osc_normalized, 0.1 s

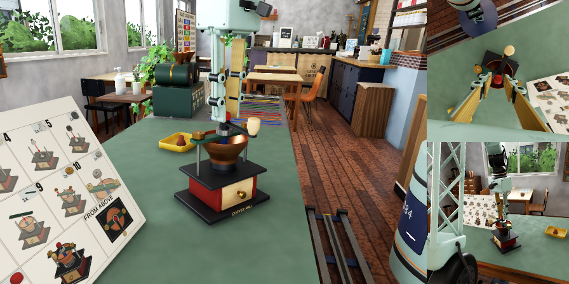R 590 41 232, 0 0 -100, 48 88 0, 38. Camera 503 674 380, 17 -93 -34, -98 -19 2

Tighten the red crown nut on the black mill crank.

[0.000, 0.000, 0.000, 0.000, 0.000, 0.000, 0.99]
